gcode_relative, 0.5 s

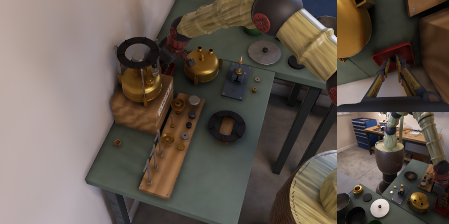R 804 -56 32, 34 4 -94, -11 99 0, 19. Camera 83 616 1162, 41 -40 -82, -71 -70 -2

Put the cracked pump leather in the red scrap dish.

G91 G1 X0.0 Y0.0 Z-2.0 A0.0 B-0.2 C0.0 S32.6
